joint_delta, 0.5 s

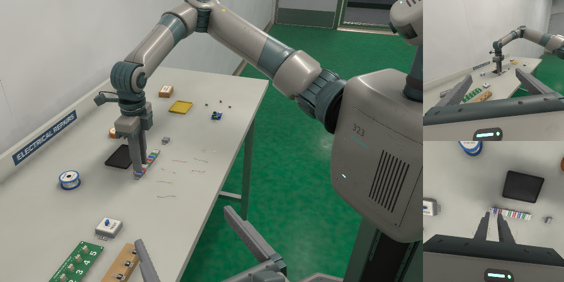R joints -41 120 33 111 107 -72 -101, 520 -436 48, 0 0 -100, -67 -74 0, 23. L joints 56 34 -28 105 -61 65 -33, 583 48 259, -3 -99 -10, -100 3 5, 128. Torso joints 592. Camera 726 395 657, -39 -75 -54, -89 46 0

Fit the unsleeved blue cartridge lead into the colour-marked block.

R470554548594493535455493 L501500500500500500500500
